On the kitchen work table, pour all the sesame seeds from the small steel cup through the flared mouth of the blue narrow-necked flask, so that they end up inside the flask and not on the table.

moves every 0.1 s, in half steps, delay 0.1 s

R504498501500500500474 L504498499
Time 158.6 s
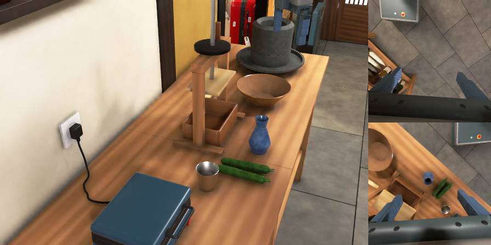C533 R574599511500600500535500406110e646568560 L652605288500600500535500406110e720491286

R504502499502498502500
R502510500502494502500
R497524496507486505500e491536495
R491542495511478508500
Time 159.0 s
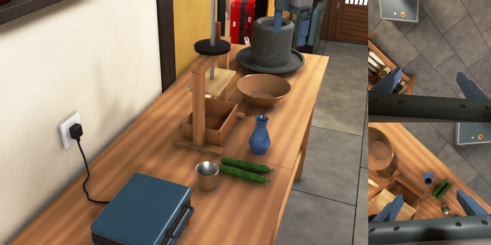C533 R573601511499600501537501407095e646569560 L652605288500600500535500406110e720491286

R482560489516468512500
R473572484519460515500
R466580477521454519500
R461580472522452521500
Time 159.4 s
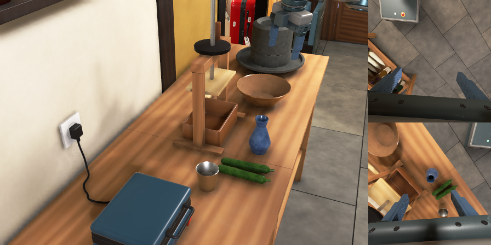C533 R569611509491599509554513417084e643582558 L652605288500600500535500406110e720491286

R458576466522452521500
R455574461524452521500
R451572457525452518500
R448570454527452518500
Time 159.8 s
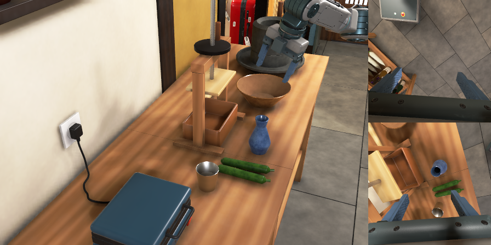C533 R562625503475595517573530438084e640604550 L652605288500600500535500406110e720491286

R448568452529454516500
R447568450531456515500
R449568449534458513500
R451566449540460508500
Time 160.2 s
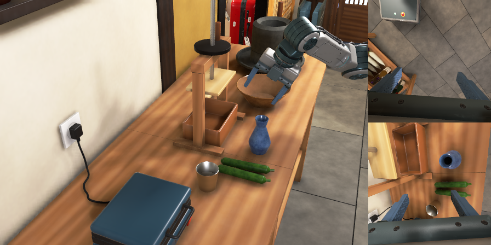C533 R552638495461589523583545466084e638629532 L652605288500600500535500406110e720491286

R455566448543462503500
R458564450546466499500
R460562452550468496500
R464558453552470494500 L502498500
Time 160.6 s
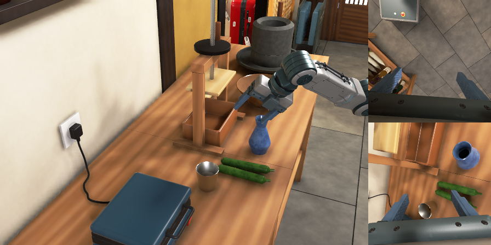C533 R544650486452581535586551498084e639648508 L652605288500600500535500406110e720491286

R466554455551472490500
R469550456553474488500
R469546456553474488500
R468542454555474487500
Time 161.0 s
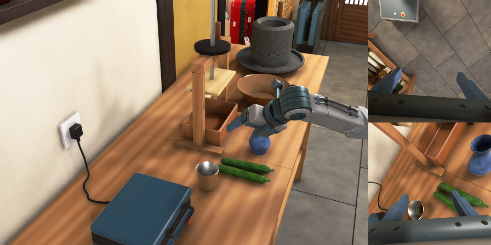C533 R538660477450570550586542527084e642658484 L652605288500600500535500406110e720491286

R466536453555474489500
R464534453553474490500 L502498502
R462534451553472492500
R458532450551472492500
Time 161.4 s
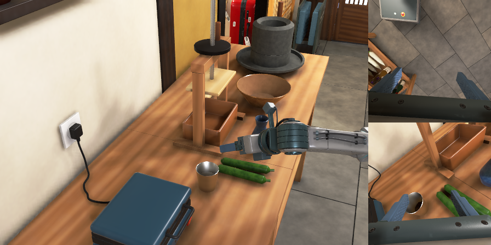C533 R532667469445555563582524551084e644661466 L652605288500600500535500406110e720491286

R458530450546472495500
R461528456540474498500
R470524464530478499500
R478518475520484499500
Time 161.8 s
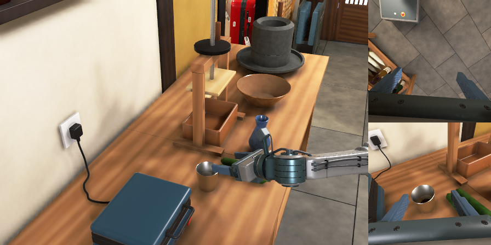C533 R525672460436539566573505568084e645660455 L652606288500600500535500406110e720491286

R488510486510490500500
hold
hold
hold
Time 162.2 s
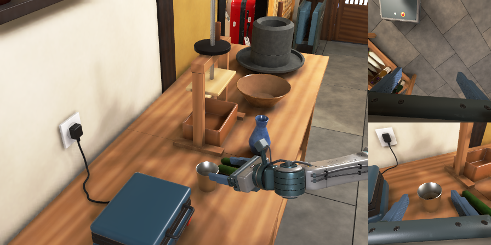C533 R523674457432534565569500572084e645660453 L652605288500600500535500406110e721491286

R501496504500500500500
hold
R497504507
R492516511
R479536524
R466554538
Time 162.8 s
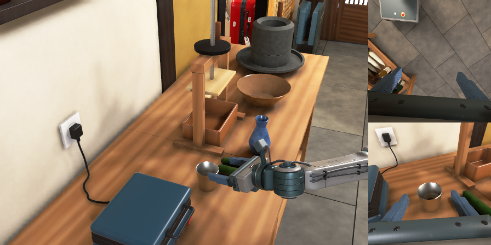C533 R522675458432534565569500572084e645660454 L652605288500600500535500406110e720491286

R455564548
R452566552
R455554548
R462542542
